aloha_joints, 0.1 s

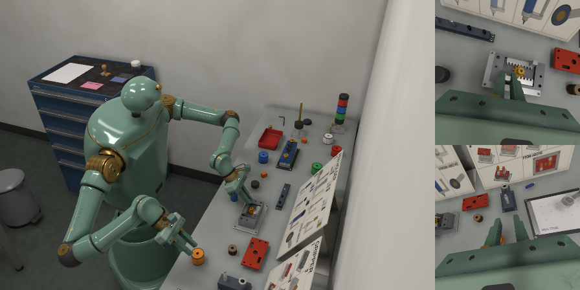R joints 21 64 2 138 75 -96 -109, 502 -352 160, 74 0 -67, 0 -100 0, 26. L joints 93 17 -92 100 74 -99 -64, 588 17 71, 59 -3 -80, -2 -100 2, 11. Torso joints 232. Base. Camera 910 -1028 1157, -32 74 -59, 93 37 -4
[1.629, 0.297, -1.602, 1.742, 1.294, -1.721, -1.109, 0.10, 0.363, 1.123, 0.032, 2.402, 1.316, -1.677, -1.901, 0.23, 0.232, 0.000, 0.000, 0.000]

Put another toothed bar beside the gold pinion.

[1.628, 0.297, -1.603, 1.737, 1.294, -1.717, -1.116, 0.00, 0.364, 1.123, 0.030, 2.401, 1.316, -1.677, -1.901, 0.23, 0.232, 0.000, 0.000, 0.000]
